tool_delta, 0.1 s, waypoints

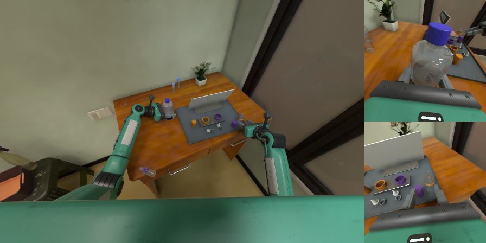R 343 594 459, -17 50 85, 98 0 20, 47. L -65 618 566, 86 37 36, 38 1 -92, 60. Base. Head -1 52. Camera 664, 0 79 62, 100 0 0

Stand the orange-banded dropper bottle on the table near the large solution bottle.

R507513549501500500498 L499500500501500500495 B500500499 E497497
